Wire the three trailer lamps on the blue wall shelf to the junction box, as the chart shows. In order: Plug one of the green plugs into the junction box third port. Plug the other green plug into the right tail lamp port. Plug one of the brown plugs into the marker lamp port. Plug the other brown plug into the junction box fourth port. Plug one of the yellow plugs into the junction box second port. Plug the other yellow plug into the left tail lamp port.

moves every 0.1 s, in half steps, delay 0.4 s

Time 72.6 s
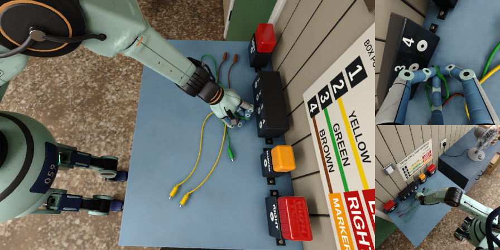C567 R546653324570571490430571510009t500488644i513505645m488504644e454540308

Rt500502500i490498496m509498496
hold
R500502500
Rt500502499i490497496m510497496
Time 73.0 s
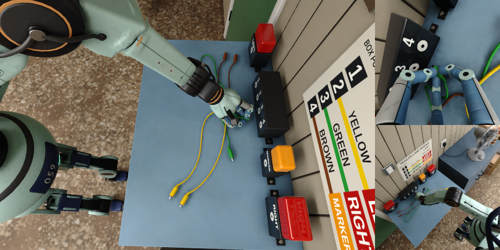C567 R547653324570571490430571510007t500491643i512504645m489503645e454540308

hold
Ri489497495
hold
hold
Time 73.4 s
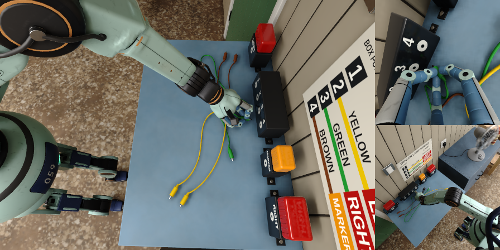C567 R547653324570570490430571510006t500491644i512504645m489503645e454540308

R500500500t500501500i491498496m509498496
R501498501t500496501i496501498m503502498
R501496501t500491503i503505501m496505501
R500494500t500490503i505506501m494507501
R494496500i505506501
R490500502i503503501
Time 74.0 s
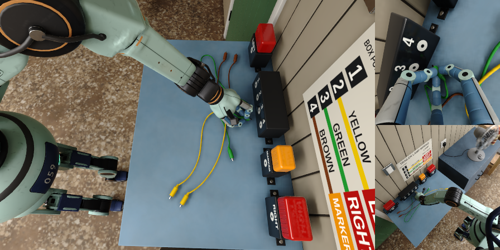C567 R546653324570571490430571510006t500491644i512504645m489503645e454540308

R490502502
R490504502t500501499i500501500m500501500
R493506502t500505498i495498498m504498498
Rt500507497i492497496m507497497
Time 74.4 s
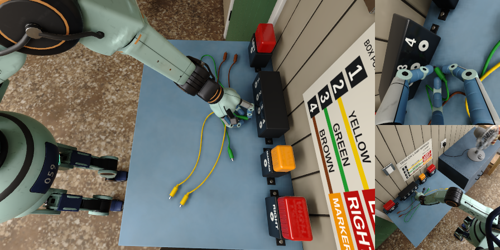C567 R546652325570570490430571510022t500481647i517509646m484509646e453539308

R500504500t500508497i491496496m509496496
R500504500t500503499i496499499m504499499
Rt500503499i494498498m506498498
R500504500t500500501i496500499m504500499
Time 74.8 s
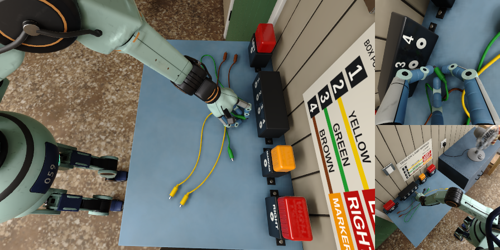C567 R544653325570570490430571510017t500484645i515507645m485507645e453538308

Rt500502500i493498498m507498498
Rt500503499i492498497m508498497
hold
Rt500503499m508498497
Ri492498497
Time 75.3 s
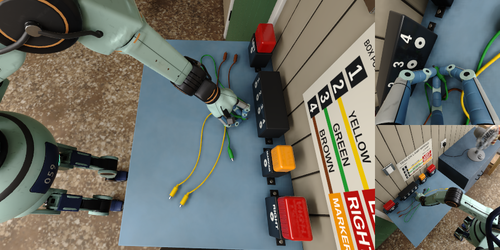C567 R544653325570570490430571510009t500489644i512505644m488505644e453539308

hold
R503504500t500503499i491498497
R508502499i491498496
R514498499m509498496
R521498497t500504498
R525500496
R517502496
R507502498t500503499
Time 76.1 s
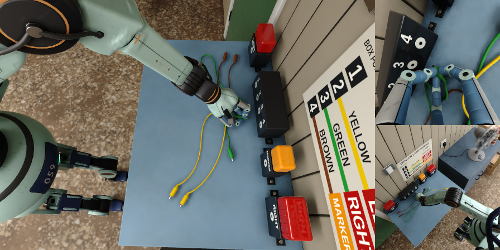C567 R545653325570571490430571510007t500490644i512504645m488504644e453539308

Rt500499500i495500498m505500498
Rt500491502i502504501m498504501
R500498500t500487503i507507502m493507502
R500492500t500488502i507507501m492508502
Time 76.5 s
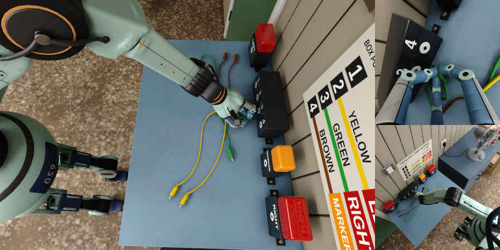C567 R549653324570571490430571510006t500491644i512504645m488504644e454541308

R500488500t500494501i507507502m492507502
R499484501i506506501m493506501
R490486502i502501501m497502501
R483492501i500499500m501499500
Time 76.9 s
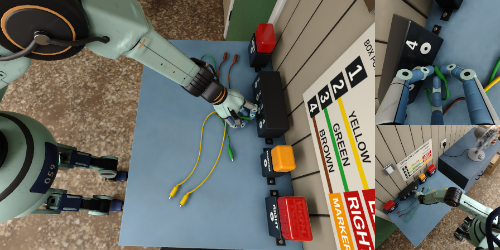C567 R549653324570570490430571510019t500481646i515507646m485507645e454541308

R487496499
Ri499499500
hold
hold
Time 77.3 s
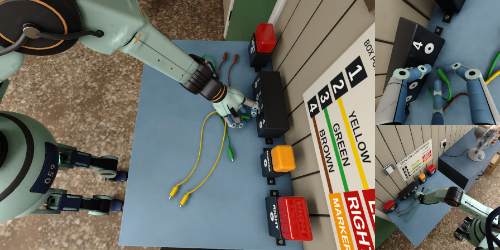C567 R548650325570571490430571510032t500477647i521513647m478513647e453538307

R495504506500506500500t500503499i496498499m503498499
R488506511500512500500t500506498i492496497m507496497
R489508509500512500500t500502500i497498499m502499500
R495510506t500503499i495497498m505497498
R499512501500502500500t500498501i503502501m497501501
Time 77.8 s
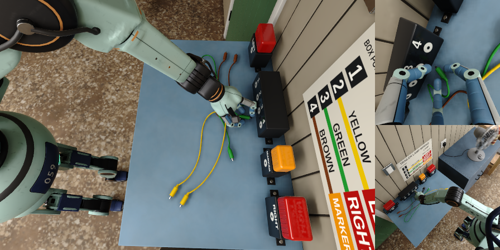C567 R547650324570571490430571510030t500477647i520512647m480512647e453537307

R500510500t500499501i502501501m498501501
R500506500t500501500i499499500m501499500
R500504500t500503500i498499501m502499501
R500506500t500502499i498499499m502500499
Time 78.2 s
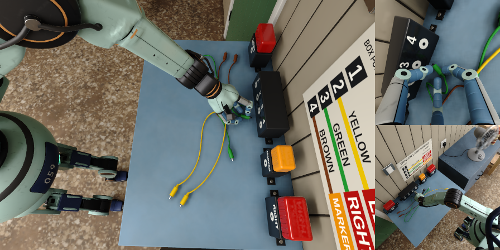C567 R545651326569571485431571515020t500481646i515508645m485509645e452539310

Rt500505498i494498498m506498498
R500506500t500507497i491496496m509497496
Rt500504499i495498499m505499499
R501504499i498500500m502500500
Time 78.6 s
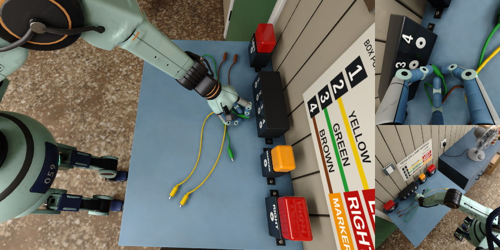C567 R544653326569571485431571515018t500482646i515508645m485507645e453540311

R501504499
R501506501t500501500i498500499m502500500
hold
Rm502501500
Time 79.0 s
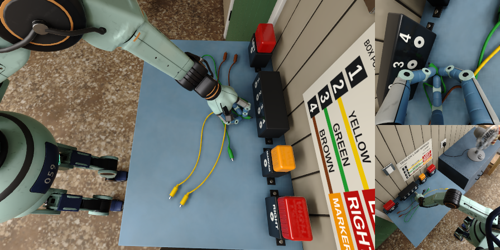C567 R544653326569571485431571515006t500488644i510504644m490504643e453540311

hold
Rm502501500
hold
R501504499
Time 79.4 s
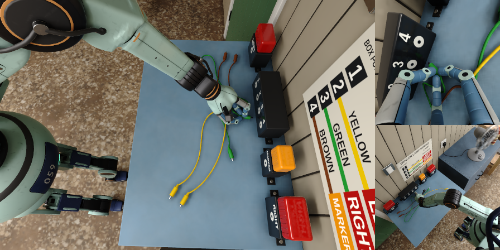C567 R544654326569570485431571515006t500488644i510503644m490503643e453541311

R501498499
R501490499
R500480500499496499500
R499474501500490497500t500502500i496500499m503500499
R499474501500484497500t500503499i495499498m504499498
R500474503500482494500t500503499i494498498m506498497
R497482503498486496500t500503499i493497497m507497497
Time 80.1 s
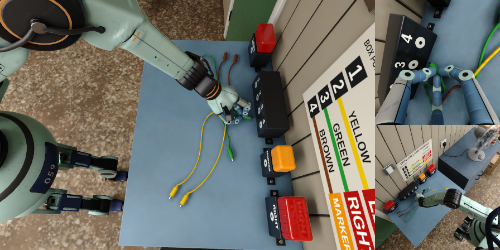C567 R545652326569570485431571515006t500488644i510504644m490504644e453540311

R497486503500490497500
Rt500502499m507497497
Rt500503499i493497497
Rm508497496
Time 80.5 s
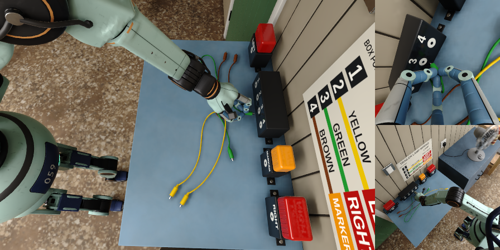C567 R544647327573568493432573507003t500491643i509504644m490504644e451535308

hold
Rt500503499i492497496
R503498500500498497500
R506496500500498494500
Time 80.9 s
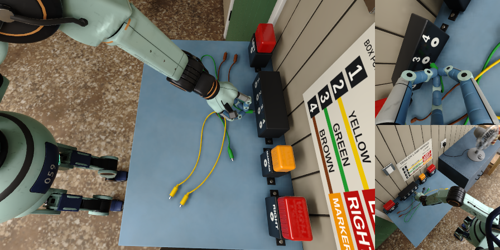C567 R544645327574568495433574505002t500492644i509503644m490503644e450533307

R508496499499498492500
R508496499499498492500t500500501i496500499m504499499
R504498498500498494500t500501500i495499498m505499498
Rt500503499i493498497m507498497
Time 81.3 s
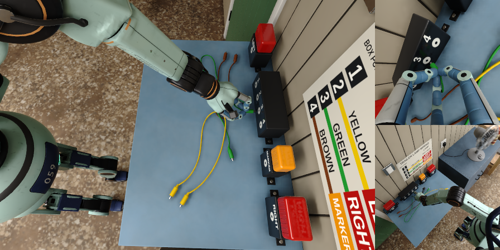C567 R545645327575566496434575504002t500493644i509503644m491503644e451533307

R500500500t500504498i492497496m508497496
Rt500504498i491496496m508496496
Rt500504498m509496496
hold
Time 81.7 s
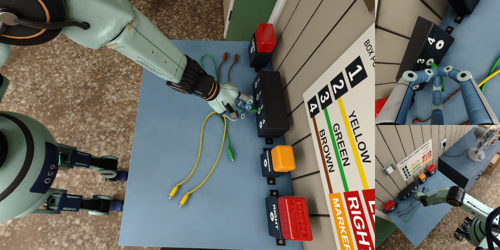C567 R546644327578563497437578503001t500492645i508503645m492504645e451534307

R500498503
R503498503t500505498i491496495
R504498501
Rm509496495
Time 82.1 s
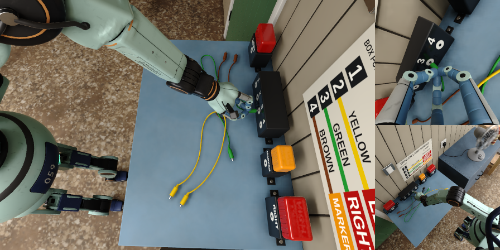C567 R546644327578563497437578503000t500493644i508503645m492503645e451534307

Ri490496495
hold
R501502501
R503502503
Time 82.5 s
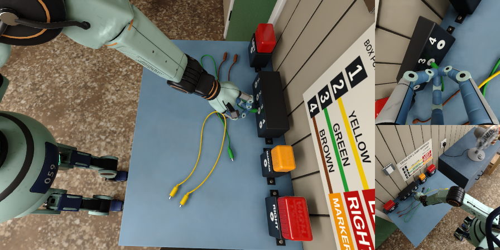C567 R546644327578563497437578503000t500493645i508503645m492503645e451534307

R506502502m510496495
R507500501
hold
hold
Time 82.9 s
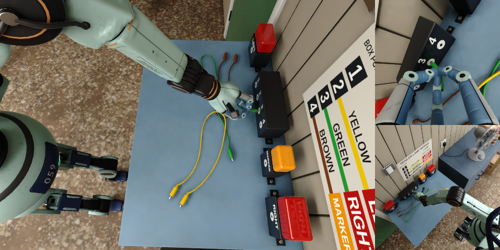C567 R546644327578563497437578503000t500493645i508503646m492503645e451534307

R507500501
Ri490495494
R507498501
hold
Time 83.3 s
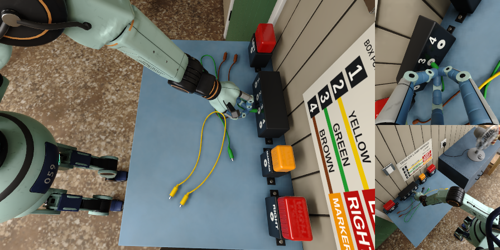C567 R547644328578563497437578503000t500494645i508504646m492504646e451534307

hold
hold
R508500499
hold
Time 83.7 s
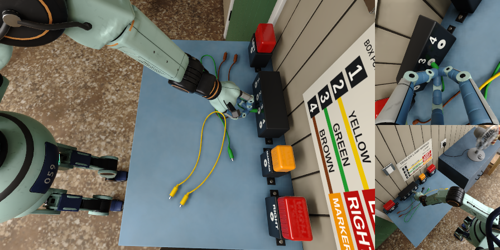C567 R547644328577563497437578503000t500494645i508504646m492504646e451535307

R510500498
hold
Rt500505498
hold
hold
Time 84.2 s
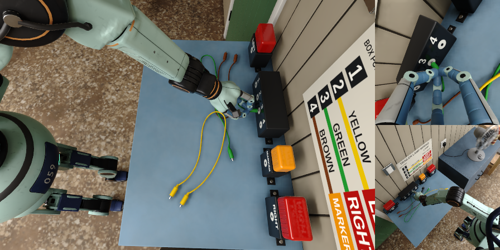C567 R547644328577563497437577503000t500494644i508504646m492504646e451535307

R510500498m510494494
hold
R511500499
hold
R513498498
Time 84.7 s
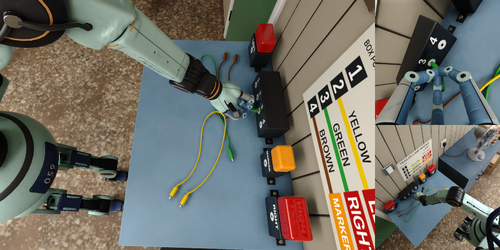C567 R548644328577563497437577503000t500495645i508505646m492505646e451535307

Rt500499500i497497498m503498498
hold
hold
R508498499t500501499i494495497m506495497
R507496498t500502499i493494496m507495496
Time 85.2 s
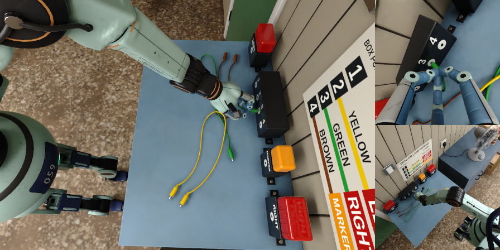C567 R548645328577564497437577503000t500495645i508506646m492505646e452535307

R508494497
R510494498
R510494498
R513496498
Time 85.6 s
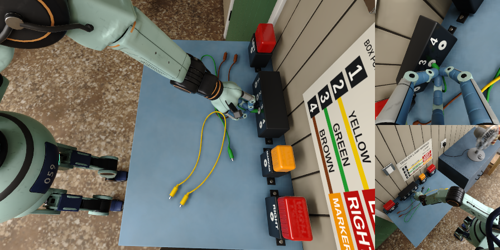C567 R548644328577563497437577503002t500494645i508507646m491506646e452535307

hold
hold
hold
R513496498
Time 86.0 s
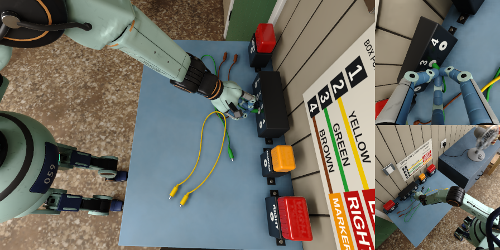C567 R548644327577563497437577503002t500495644i508506646m491507646e451535307

R515494498
hold
hold
Ri492494496
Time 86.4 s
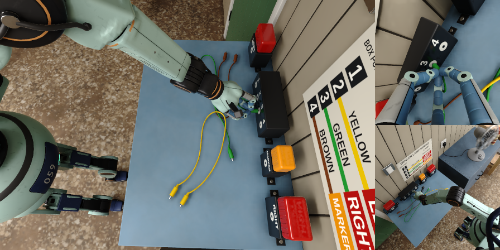C567 R548643327577564497436577503002t500495644i508507646m491507646e451535307

hold
hold
R508498499t500499501i494494497m506494497
R503498500t500495501i498497498m502496498
Rt500484502i509503500m491503500
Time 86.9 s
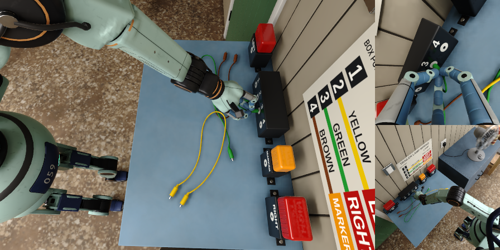C567 R549643327577564497436577503003t500495644i509507646m491508646e451534306

Rt500483502i512506500m488505500
Ri512506501m489506501
Ri506503500m494503500
Ri502501500m498501500
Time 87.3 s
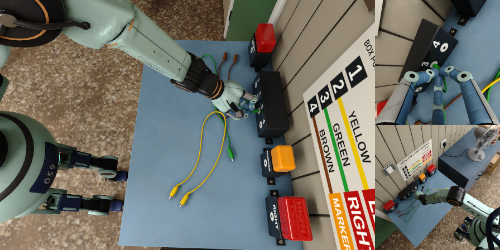C567 R548643327577563497437577503003t500493645i509506647m491507646e451534306

R500502500
R501510499498500493500
R503518500499498486500
R503520503500496484500
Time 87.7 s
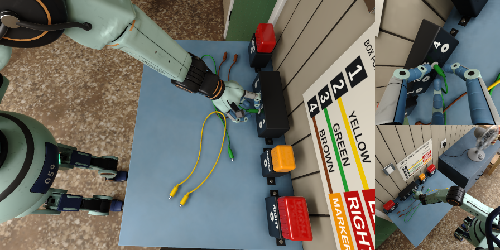C567 R549643327578563497437578503031t500477647i521512647m480512646e451534306

R503520503500498484500
hold
R501504501
hold
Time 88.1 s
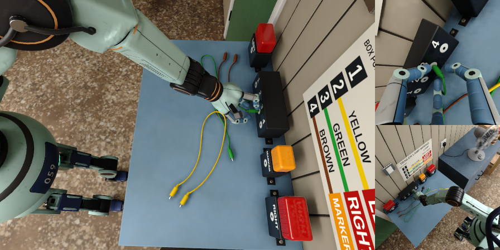C567 R549644327581559497441581502032t500476647i521512647m479512646e452537307

Rt500506500i496498500m503498501
hold
Rt500506500i496498500m504498500
Rt500506500i496497500m505497500
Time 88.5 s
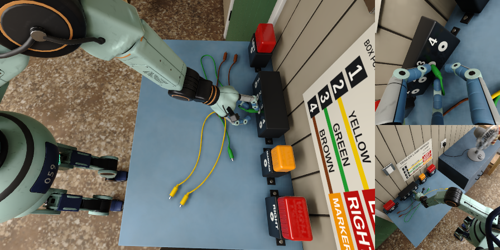C567 R550647327585553497447585502031t500476647i521512646m479512646e454540308

Rt500501500i496497500m505497500
Ri496497500m505497500
Ri495498500m505497499
Ri495498500m505497499
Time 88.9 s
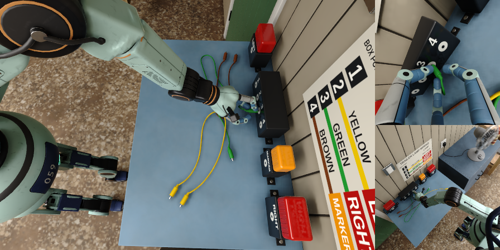C567 R550647327585553497447585502022t500483647i517510647m483510647e454540308

Ri497499500m505497500
Rt500511496i489494494m511494494
Rt500520490i478487484m522488484
Rt500527484i470483475m530483475
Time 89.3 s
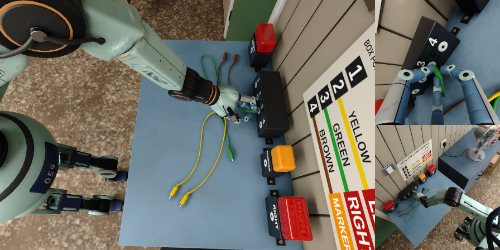C567 R550647327585553497447585502014t500483647i513507647m488507647e454540308

R500502500500498500500t500525485i470484476
Ri471484477m528484477
hold
hold
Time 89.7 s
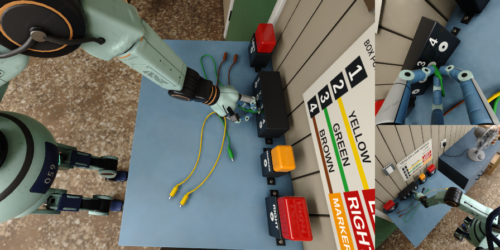C567 R550647327585553497447585502009t500485646i511505646m491505646e454540308

R501502501
R503502500
hold
R503500500
R506498500
R508498499
R511500499
